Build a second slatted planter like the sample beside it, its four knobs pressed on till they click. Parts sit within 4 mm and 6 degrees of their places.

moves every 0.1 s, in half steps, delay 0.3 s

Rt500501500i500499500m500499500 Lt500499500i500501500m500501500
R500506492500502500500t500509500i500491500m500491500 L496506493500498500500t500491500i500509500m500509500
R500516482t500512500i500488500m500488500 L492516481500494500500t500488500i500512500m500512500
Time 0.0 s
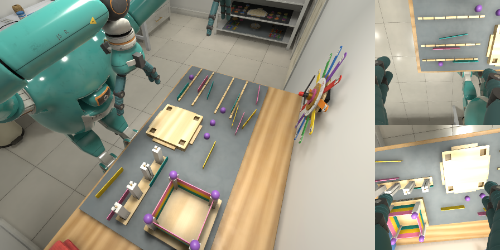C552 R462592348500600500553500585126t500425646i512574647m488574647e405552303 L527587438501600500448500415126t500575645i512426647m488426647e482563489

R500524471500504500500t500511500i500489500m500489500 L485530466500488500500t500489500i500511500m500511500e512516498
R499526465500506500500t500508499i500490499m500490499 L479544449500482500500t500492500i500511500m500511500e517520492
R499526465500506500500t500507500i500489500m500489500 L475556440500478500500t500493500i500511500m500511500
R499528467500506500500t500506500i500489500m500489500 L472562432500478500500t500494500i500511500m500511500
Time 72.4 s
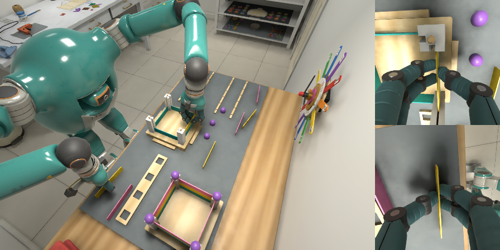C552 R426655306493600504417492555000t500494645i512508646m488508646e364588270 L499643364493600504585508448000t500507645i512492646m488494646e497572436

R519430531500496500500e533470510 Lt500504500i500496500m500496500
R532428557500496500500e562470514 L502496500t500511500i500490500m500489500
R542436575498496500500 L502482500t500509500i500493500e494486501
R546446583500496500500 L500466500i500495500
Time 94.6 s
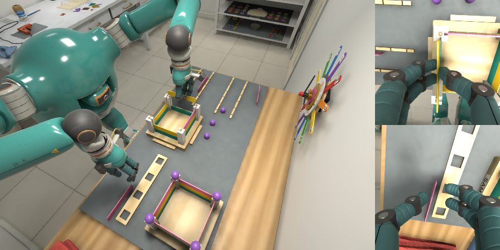C552 R446637306507600498598492480022t500480646i512519647m488519646e375576274 L493628381504600507455508411000t500508644i512494646m488495646e496567453

R496534489500516500500
R499520496
R500508500
hold
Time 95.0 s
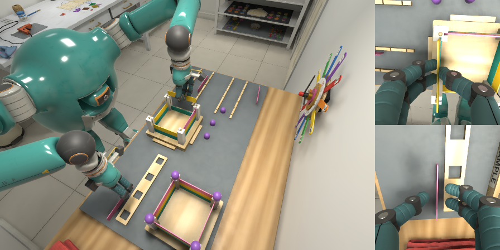C552 R442645298507600497590492457022t500480646i512519647m488519646e369579273 L493628381504600507455508411000t500508644i512494646m488495646e496567453

hold
R496504499496502491500t500505500i500495500m500496500 L500506500500506500500
R494510499492504483500t500506500i500494500m500495500 L500514500502510502500
R496520499494504489500t500506500 L498514500
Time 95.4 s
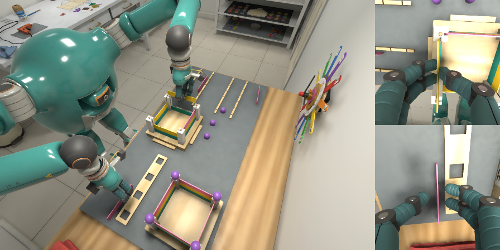C552 R442648297507600497589492455022t500480646i512519647m488519646e369580273 L493628381504600507455508411000t500508644i512494646m488495646e496567453

R502528498497502496500t500506499i500494499m500495500 L500512500
R504528497t500506500i500494500m500495500 L500514500
R504522497t500506500i500495500m500495500 L500518500
R502512500t500505500i500495500m500495500 L500528500
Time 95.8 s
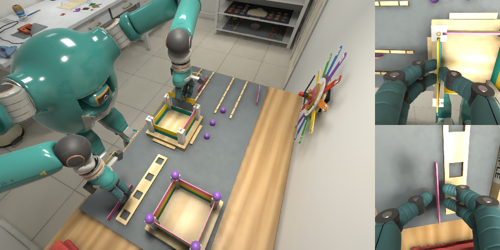C552 R441650297514599492587484453013t500485646i512514647m488515646e365580272 L493630381504600508451508413000t500508644i512494646m488495646e497568452

Rt500505500i500494500m500495500 L500538500
Rt500501500i500499500m500495500 L500544500
Rt500504498i500497498m500498499 L500542500e503508495
Rt500510495i500493496m500494497 L500532498e504508497
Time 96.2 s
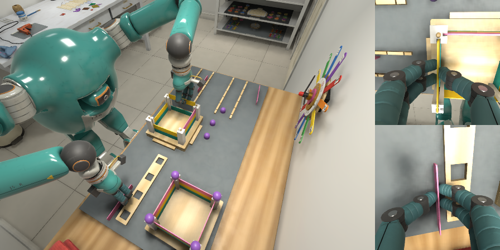C552 R442654297514599492587484453001t500491646i512509647m488510647e366582272 L493634381504600508451509413000t500508644i512494646m488495646e497570452

Rt500515492i500488495m500490495 L500518498e502504500
Rt500516491i500487494m500489494 L500510500e502506502
Rm500488494 Le500502502
Rt500515492
